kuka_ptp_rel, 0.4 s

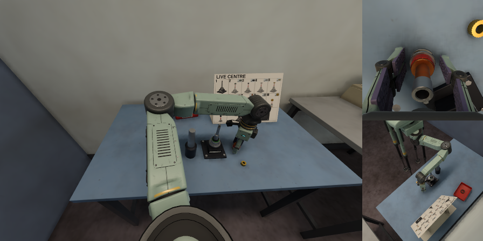R joints -23 103 91 107 78 85 -146, 642 -244 821, 0 0 -100, -90 44 0, 55. Torso joints 591. Base. Camera 240 7 1329, 75 7 -66, 9 -100 0

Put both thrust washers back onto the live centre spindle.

PTP_REL {A1 0.06, A2 -0.15, A3 0.30, A4 -0.08, A5 0.22, A6 -0.16, A7 0.09}
GRIP(14.8)
